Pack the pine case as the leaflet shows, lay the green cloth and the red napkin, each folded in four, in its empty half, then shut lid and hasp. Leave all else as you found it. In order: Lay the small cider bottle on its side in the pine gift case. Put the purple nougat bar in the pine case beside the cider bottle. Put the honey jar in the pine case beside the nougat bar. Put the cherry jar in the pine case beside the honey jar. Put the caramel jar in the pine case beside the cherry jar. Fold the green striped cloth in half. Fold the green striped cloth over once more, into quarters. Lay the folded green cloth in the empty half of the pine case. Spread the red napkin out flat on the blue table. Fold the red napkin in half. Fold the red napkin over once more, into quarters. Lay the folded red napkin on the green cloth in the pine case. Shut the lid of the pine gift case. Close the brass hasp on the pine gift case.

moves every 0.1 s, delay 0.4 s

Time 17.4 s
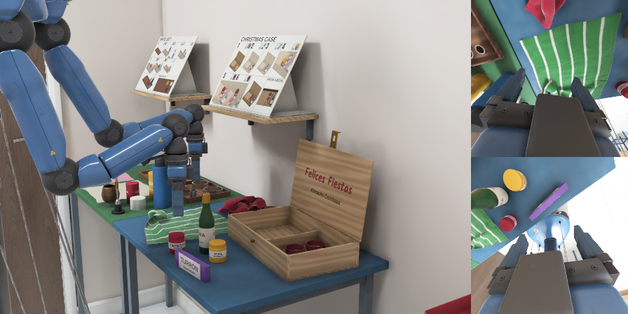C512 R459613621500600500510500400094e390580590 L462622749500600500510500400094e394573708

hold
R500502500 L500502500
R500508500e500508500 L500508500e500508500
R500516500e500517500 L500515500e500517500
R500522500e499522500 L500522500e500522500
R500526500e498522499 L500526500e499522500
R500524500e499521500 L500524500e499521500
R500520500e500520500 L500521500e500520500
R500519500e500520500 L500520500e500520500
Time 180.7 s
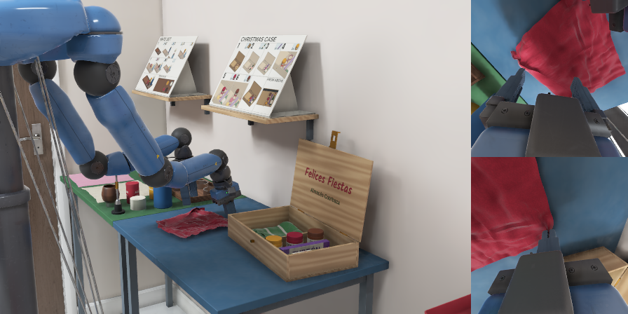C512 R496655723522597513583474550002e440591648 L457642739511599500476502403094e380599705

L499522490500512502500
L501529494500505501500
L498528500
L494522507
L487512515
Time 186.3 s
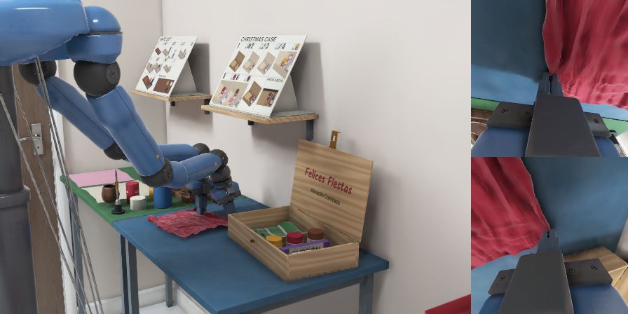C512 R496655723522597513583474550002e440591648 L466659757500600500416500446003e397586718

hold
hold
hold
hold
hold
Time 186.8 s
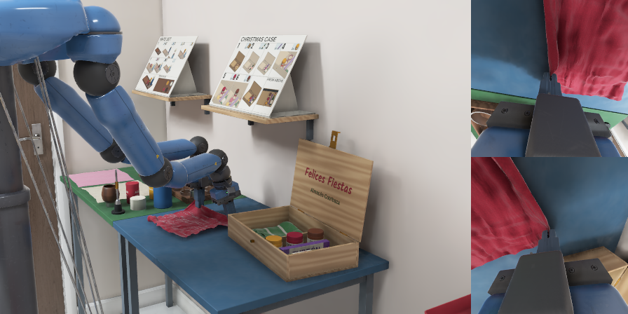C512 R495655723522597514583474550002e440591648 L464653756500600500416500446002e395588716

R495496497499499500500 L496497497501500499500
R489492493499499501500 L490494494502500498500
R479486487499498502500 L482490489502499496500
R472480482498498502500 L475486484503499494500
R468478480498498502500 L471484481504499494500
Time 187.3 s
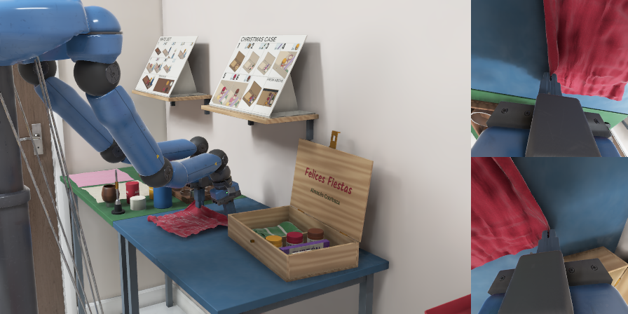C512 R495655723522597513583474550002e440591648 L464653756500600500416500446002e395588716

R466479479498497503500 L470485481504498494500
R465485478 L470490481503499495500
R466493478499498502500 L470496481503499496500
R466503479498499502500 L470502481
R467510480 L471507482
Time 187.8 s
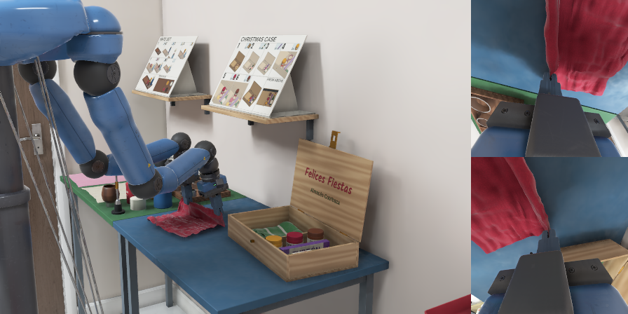C512 R482646715518598512581479554002e433597640 L453646748510599507417512445002e380599707

R469515481 L474512483
R473517483500500501500 L476515485
R478518486 L481516488
R483517489 L486515490
R488514493 L490514493
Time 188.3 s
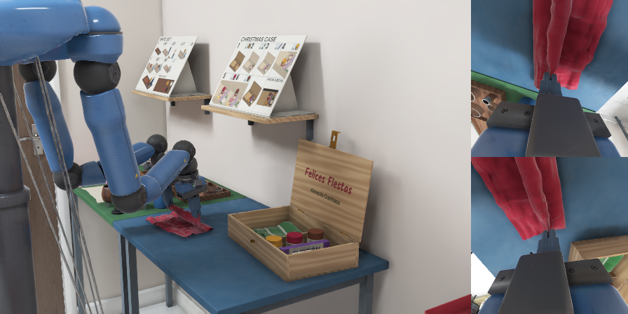C512 R464646703515598510581482556002e424604627 L437646738514598510419517444002e361606696

R492511495 L492511496
R496507497 L496506498
hold
hold
L500500500
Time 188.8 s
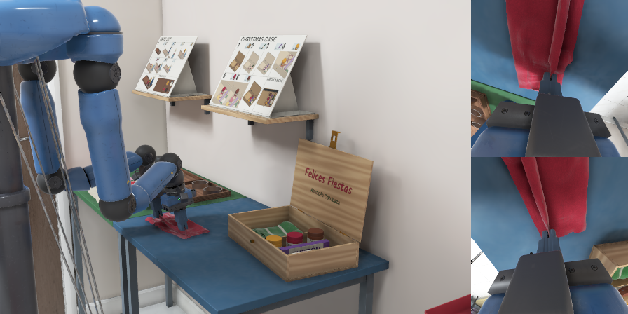C512 R454654696515598510581482556002e418607617 L428655732514598510419517444002e350608690

hold
hold
hold
R500500500500500500524 L500500500500500500524
hold
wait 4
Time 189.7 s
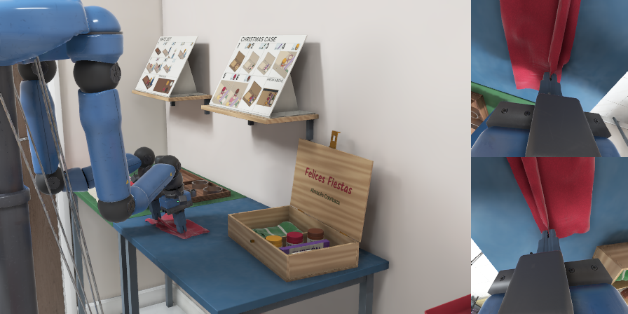C512 R453656696514598510581483556003e417607616 L427656731514599510419517444002e348608690

R497501498 L497501498
R492504495 L493504495
R486505491 L487505491
R480504486500499500500 L480504486500500499500
R479502485 L478502485
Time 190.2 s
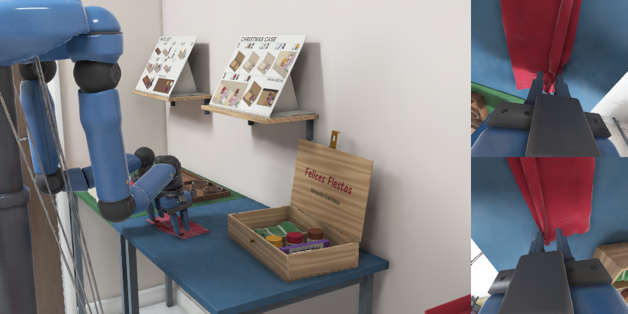C512 R453656696514598510581483556026e417607616 L427656731514599510419517444026e349608690

R482500488 L482500488
R488496492 L489495492
R494490496 L495489496
R501483495 L499483497499498500500
R506477489 L503478496499494500500
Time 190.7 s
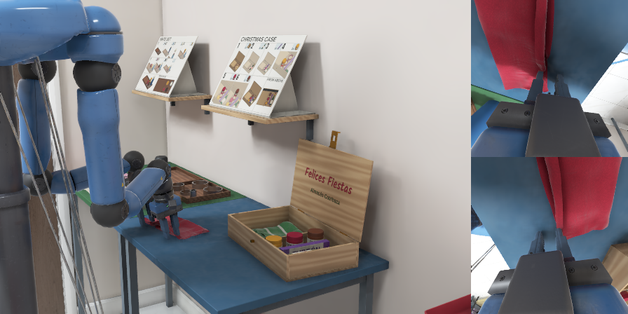C512 R444658690515598510580482557026e414608609 L418658725515598510419518444026e339607685

R513480479 L508480494499489499500
R522490468 L513489492499485499500
R528498461 L516497491498484499500
R531501460 L517499491498483498500
R530501462 L517499492499482498500
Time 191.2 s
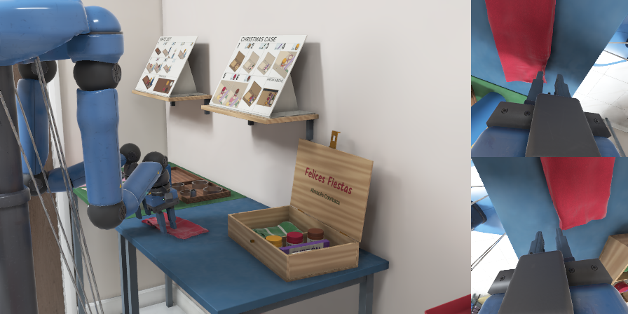C512 R444649685514598510580482557026e413608605 L417649723515598510423518439026e337607684

R529500463 L517499492498482498500
R524500469 L517499491498483498524
R517500478 L517499491498483498500
R510500488 L518499491498483498500
R504500496 L518499491498482498500
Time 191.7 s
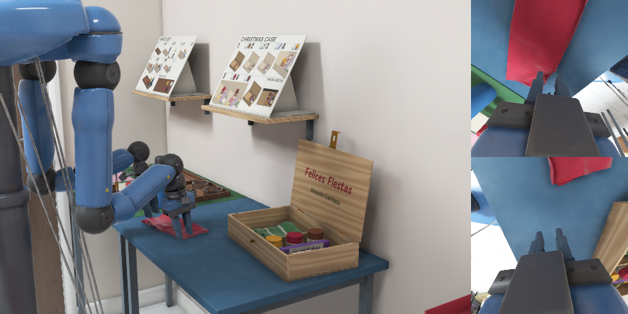C512 R460648665514599510581483557026e407607595 L426648718514598512447518417026e343608687

L518498491499482498500
L518499491499483498500
L518499490498483498500
L518498490498483498500
L518499491498483498500
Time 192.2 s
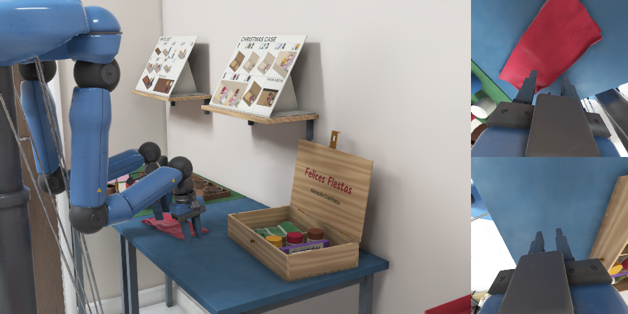C512 R466648656514598510580483557026e404607594 L436647713513598514479516404050e351608689

L518499491498482498500
L517498492498482498500
L517499491498483498500
L517499491498483498500
L517498491499483498500
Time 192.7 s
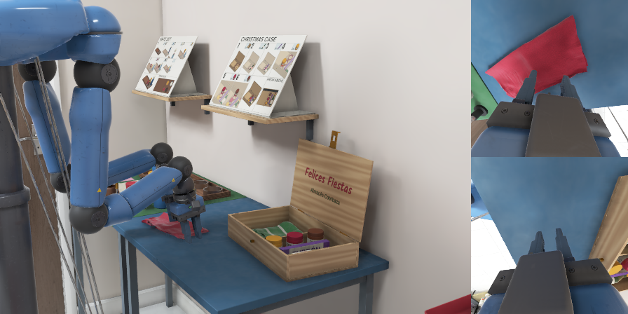C512 R466648656514598510581483557026e404607594 L446647708512598515512514402050e361606690

L516499491499483498500
L516499492498482498500
L514499493498485498500
L511499494499489498500
L506499496499493499500
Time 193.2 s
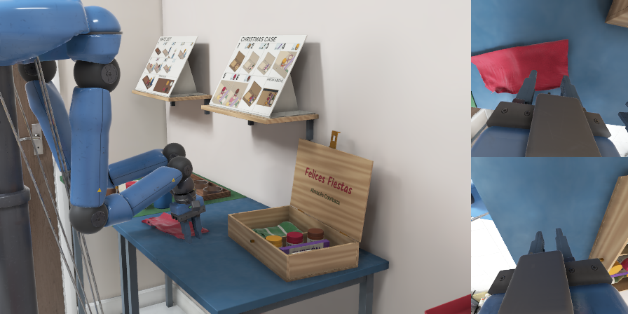C512 R466648657514598510581483557026e404607594 L456646703510598516544510411050e371604690

L503499499
hold
hold
L499500500
hold
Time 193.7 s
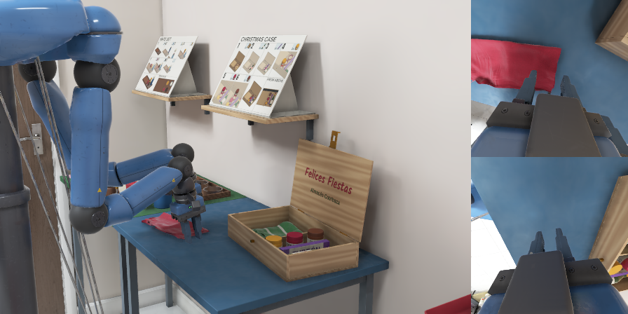C512 R466648656514598510581483557026e404607594 L462646700509598516563507422050e377602689

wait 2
L499508500500498500500
L498518500501497500500
L498525500501497500500
L499527500
L499522500
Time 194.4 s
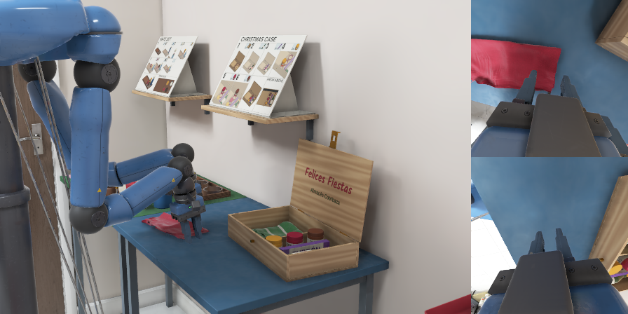C512 R466648656514598510581483557026e404607594 L462646700509598516563507422050e378602689

L499514500500500500488
L498506503
L496504505500500500476
L494504507
L493504509501500501468
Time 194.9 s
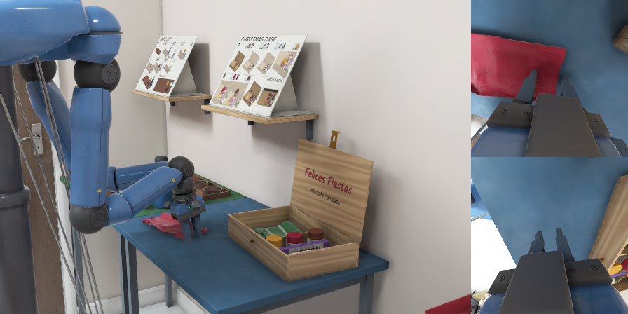C512 R466648656514598510581483557026e404607594 L461659700509598517565507425050e376603689

L492504509
L492503508501500501495
L495503506500500501493
L498503503500500501494
hold
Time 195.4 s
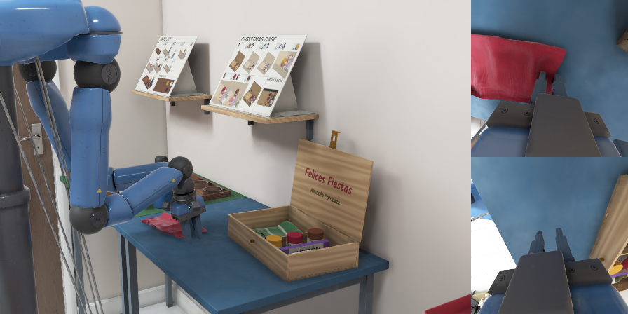C512 R466648656514598510581483557026e404607594 L460659702510598516565506425014e374603689

hold
hold
hold
L499504500
hold
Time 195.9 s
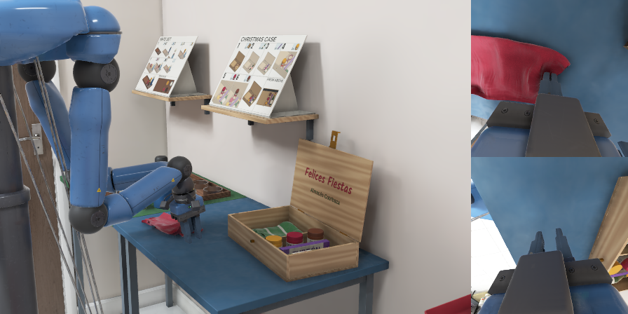C512 R466648657514598510580483557026e404607594 L458659704509598517565507425003e373603690

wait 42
L499503500
L499499501
L498493502
L497485503
L497480503
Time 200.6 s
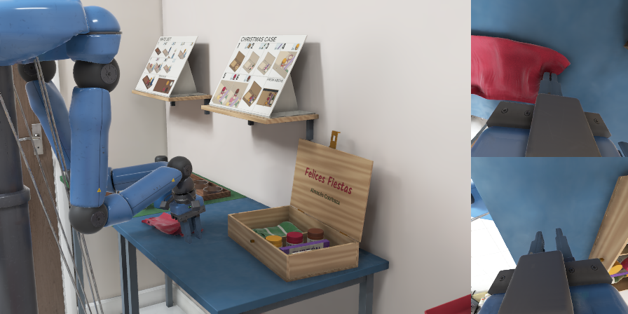C512 R466648656514598510580483557026e404607594 L458659704509598517565507425003e373603690

L497482503
L498487502
L499493501
hold
hold
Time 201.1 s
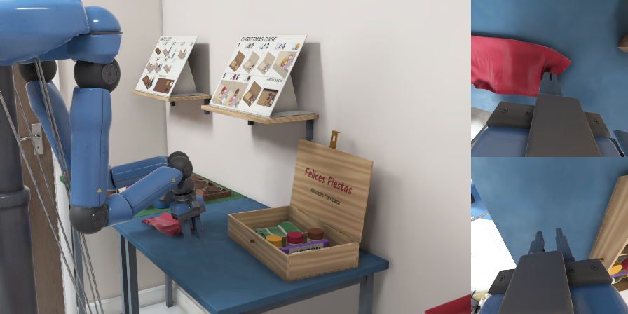C512 R466648656514598510581483557026e404607594 L457653705509598517565507425002e372604690

hold
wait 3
R498500505500504501500 L495497506501500501500
R496499512500508502500 L489493513502500501500
R493498519500512502500 L481489522503500502500
R491498524500516503500 L475485530505500504500
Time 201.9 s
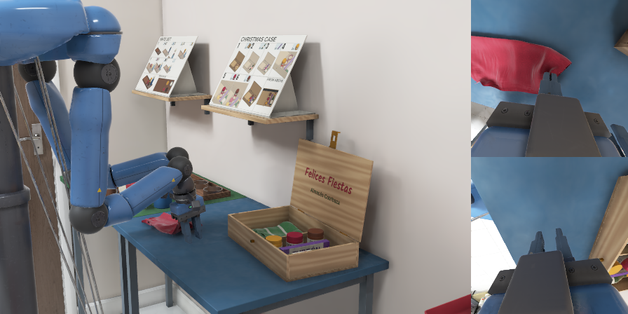C512 R466648656514598510581483557026e404607594 L456650706509598517565507425002e372604690

R490498527501517503500 L472486533505500505500
R490498528501517504500 L470490535505500505500
R490498527501517504500 L471497534505500504500
R490498527501517504530 L472505532505500504500
R490498528501518503500 L474512531505499504500
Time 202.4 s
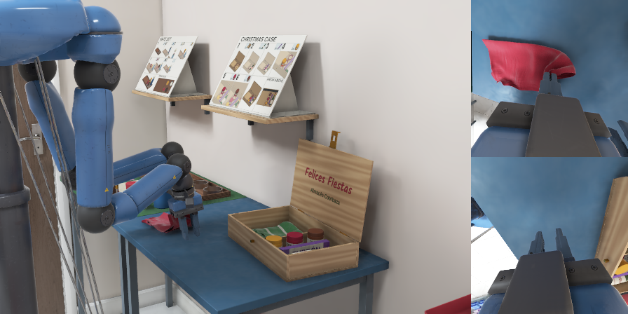C512 R463648664513599507590485541026e408607598 L449645715505598521565513425003e368605691

R490498529500518503500 L476516528504499503500
R490498528500517504500 L480517523502500502500
R490498529501517504500 L486516517
R490498529501517503500 L490515512501500501500
R490498528501517503500 L493512508501500500524
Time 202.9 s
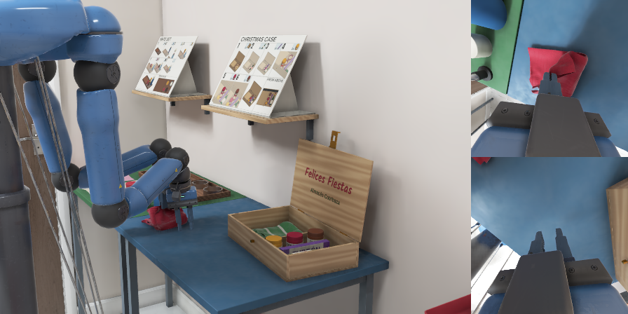C512 R458647679508600505599491509026e415608608 L433645733498596529564524427003e360606693

R490498528501518504500 L496506504501500500500
R490497528501518504500 L498502502
R490497528501517503500 L496501505
R489498528501517503500 L491502510
R490498528501517504500 L485502517
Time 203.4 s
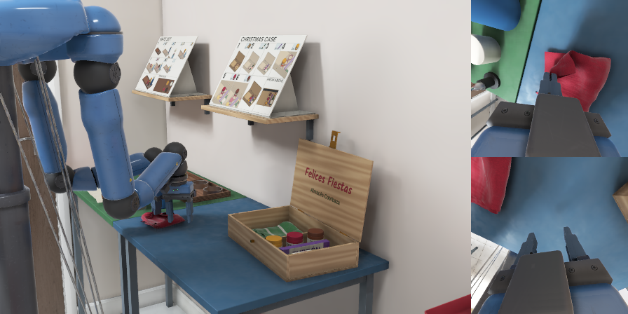C512 R452646695504600504597497477056e420606621 L425654742496595532563527427003e355607692

R490498528501517504500 L482499521
R490498528501518503500 L484488519
R491498526501517503500 L488478513499500499500
R493498521501513503500 L495476507497501495500
R494498514500509502500 L500478502494503491500
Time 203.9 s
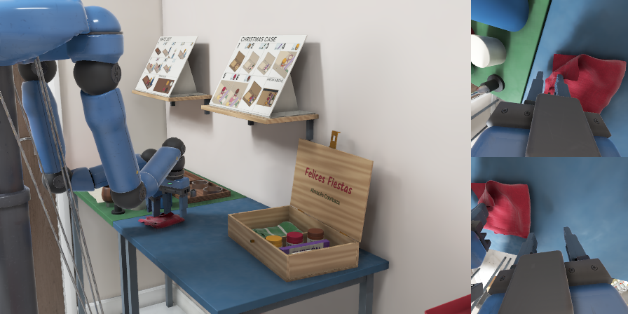C512 R446645711498600504584504446056e423602634 L421655746495595532563528427027e353607692

R497499507500505501500 L502480498492503488500
L503483497492503487500
L503488498493502490500
L502492499495501493500
R500500500 L502496499498501496500
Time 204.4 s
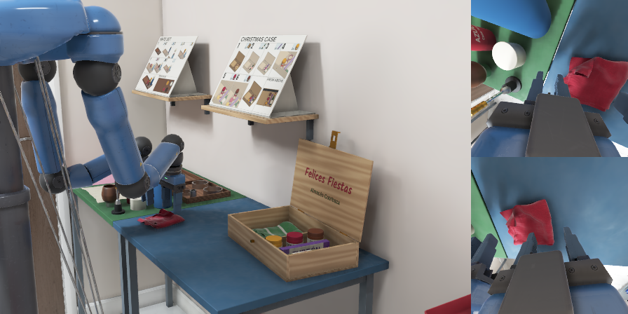C512 R441644723494600506566508425056e424598644 L416646753503596527563519425027e351607692

hold
L500500500
hold
hold
hold
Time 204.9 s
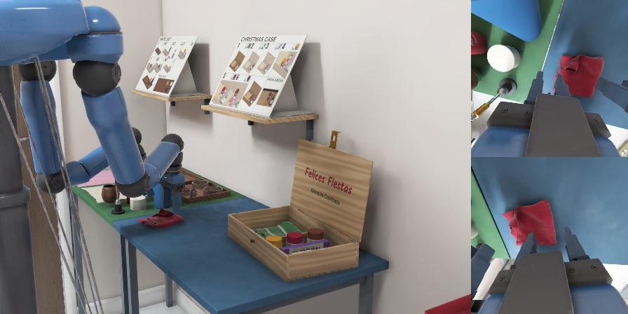C512 R441644724494600506565509424056e424597644 L417640752521596516562500422027e349608691

hold
R500503506503501502460 L505496503500500499500
R500507513507502505460 L511491507501501498500
R500512520510503507460 L520483513503502496500
R498515525510503508500 L528476517504503493500
R494517523507502506474 L533472520505503492500
R490517519 L535471521505502493500
R487513518 L535470520505502493500
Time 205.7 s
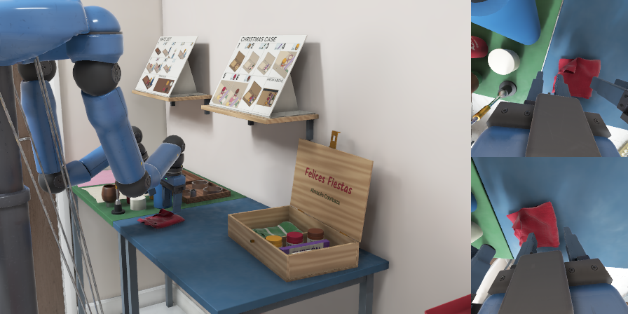C512 R441645727491599511563515424055e424597644 L420638753522596517562500421027e351607693

R486507519501500500500 L534469519505503493500
R485503519 L534470520505503493500
R486501519 L534470521504503493500
R486501520 L533471522504502494500
R486500520 L532471524504502494500
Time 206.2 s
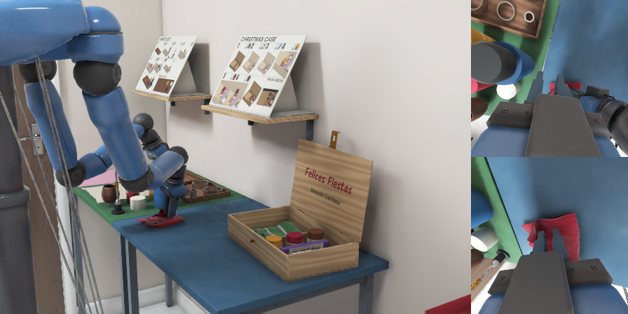C512 R437654738483596521559527424015e425595649 L437623764535591524558499418027e362605703

R486497518 L530472525504502494500
R488491514 L526474524503502495500
R493478505 L519481518503502496500
R501469492499500499540 L512488511502501497500
R510476473497499497540 L506494504
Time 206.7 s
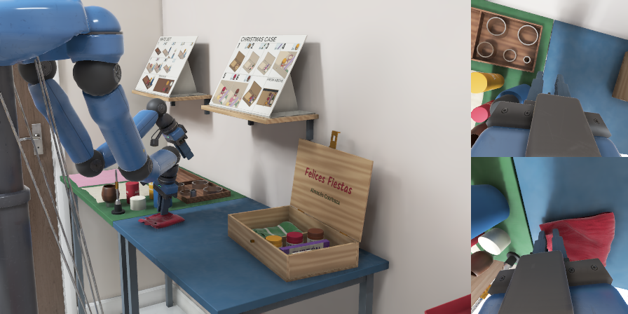C512 R429656749483596522559527424015e424588659 L456607776547584529554499416027e376598714

R518488458494498495540 L501497500
R521496451492497494540
R521499452492497494527
R517500462493498495500
R511500474495499497500
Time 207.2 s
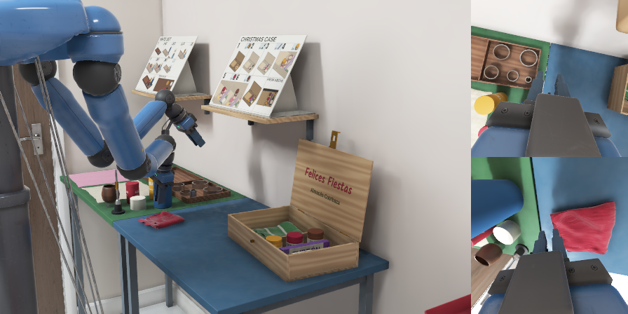C512 R428645748485597520560525424015e422589657 L465598785553579531551500414027e383593721

R505501487497499498500
R502501496
R500500499
hold
hold
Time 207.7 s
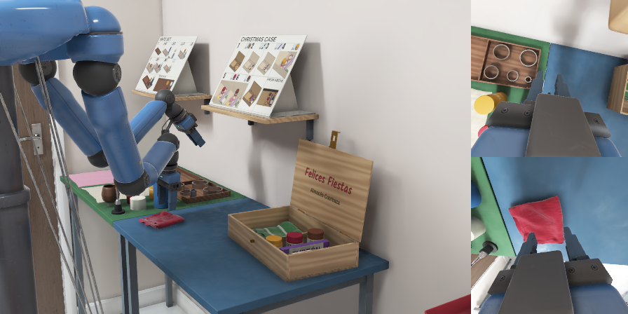C512 R437644726493599508565510425056e423597645 L465598785553579531551500414027e383593721

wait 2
R500506500
R500513499
R500521499
R500526499500501500500
R500525499
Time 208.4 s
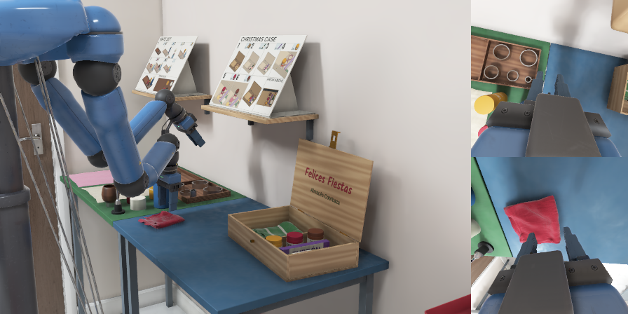C512 R438644725494600507565509425056e422597645 L465598785553579531551500414027e383593721

R500522500
R500516500500500500500
R499509501500500500486
R497504503
R495504506500500500471
